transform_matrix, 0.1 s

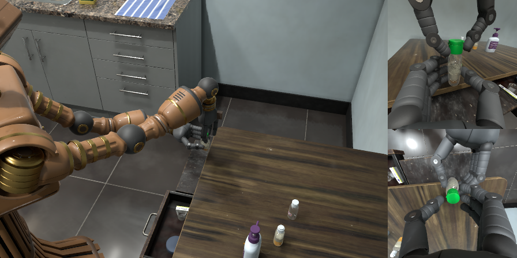R 733 -92 863, 0 0 -100, 72 69 0, 32, tips 0 -26 145, 23 24 146, 0 24 146, -23 23 146. L 728 -79 810, 40 -91 0, -91 -40 2, 19, tips 0 23 144, 23 -14 147, 0 -14 146, -23 -12 147. Camera 130 -1068 1931, 36 65 -67, 87 -50 -1
right matrix: -0.695 0.719 -0.003 0.733 0.719 0.695 -0.004 -0.092 -0.001 -0.004 -1.000 0.863; gripper: 0.032; thumb: 0.000 -0.026 0.145; index: 0.023 0.024 0.146; middle: 0.000 0.024 0.146; ring: -0.023 0.023 0.146
left matrix: 0.016 -0.915 0.404 0.728 0.004 -0.404 -0.915 -0.079 1.000 0.017 -0.002 0.810; gripper: 0.019; thumb: 0.000 0.023 0.144; index: 0.023 -0.014 0.147; middle: 0.000 -0.014 0.146; ring: -0.023 -0.012 0.147

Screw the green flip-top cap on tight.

right matrix: -0.695 0.719 -0.008 0.732 0.718 0.694 0.049 -0.094 0.041 0.029 -0.999 0.864; gripper: 0.024; thumb: 0.000 -0.022 0.145; index: 0.023 0.020 0.146; middle: 0.000 0.020 0.146; ring: -0.023 0.019 0.146
left matrix: 0.016 -0.915 0.403 0.727 0.004 -0.403 -0.915 -0.079 1.000 0.016 -0.002 0.811; gripper: 0.005; thumb: 0.000 -0.006 0.130; index: 0.023 0.004 0.138; middle: 0.000 0.004 0.139; ring: -0.023 0.004 0.140
